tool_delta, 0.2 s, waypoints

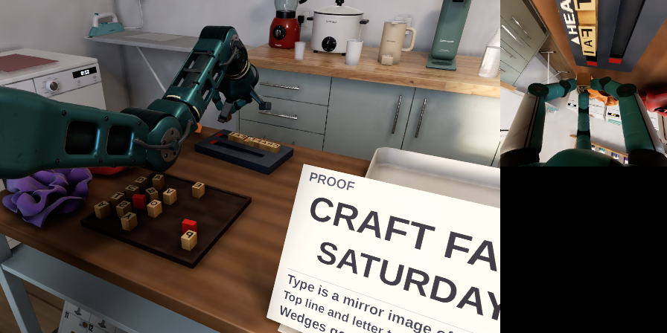R -61 308 883, -29 80 53, -91 -5 -42, 19, tips 0 -20 152, 18 10 152, -11 7 150. Base. Camera 406, 1 47 88, 100 -2 0

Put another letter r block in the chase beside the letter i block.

R512499515500500500485t500503499i495497498m500500500 B500500500
